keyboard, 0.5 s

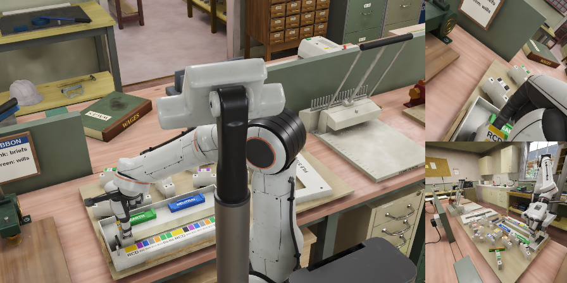R -285 909 1004, -1 100 0, -43 -1 90, 24, tips 20 35 177, 21 97 178, 9 64 89, -15 61 80, -31 59 72. Base. Camera 1009, -1 53 85, 100 3 0

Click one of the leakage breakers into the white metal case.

> d4 r29 w17 e3 z7 thumb -1 -12 1 index -1 11 0 middle 0 -1 3 ring 0 -1 3 little 0 -1 1
